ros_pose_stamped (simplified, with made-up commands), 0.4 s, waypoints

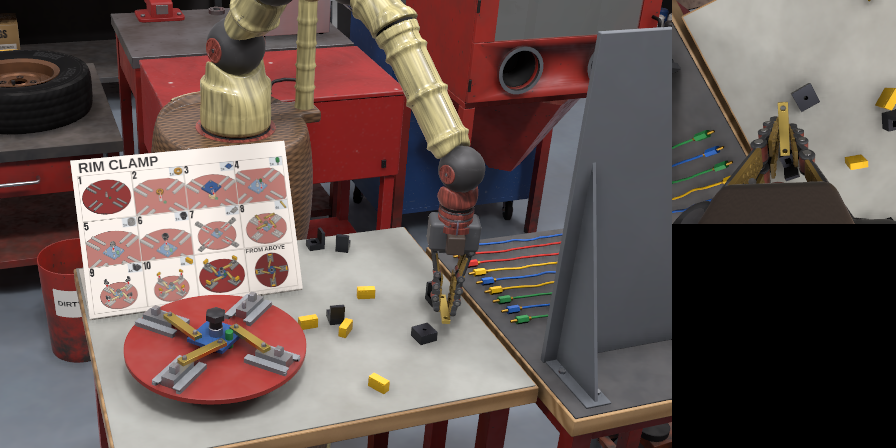R 663 220 54, -1 -1 -100, -39 -92 1, 15. Base. Camera 2007 -617 1041, -81 36 -47, 39 92 4
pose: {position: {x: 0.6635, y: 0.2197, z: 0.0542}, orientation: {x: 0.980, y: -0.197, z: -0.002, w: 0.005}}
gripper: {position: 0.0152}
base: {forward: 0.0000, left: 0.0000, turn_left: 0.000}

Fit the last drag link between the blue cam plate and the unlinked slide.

pose: {position: {x: 0.6443, y: 0.0794, z: 0.0971}, orientation: {x: 0.944, y: -0.329, z: -0.005, w: 0.003}}
gripper: {position: 0.0074}
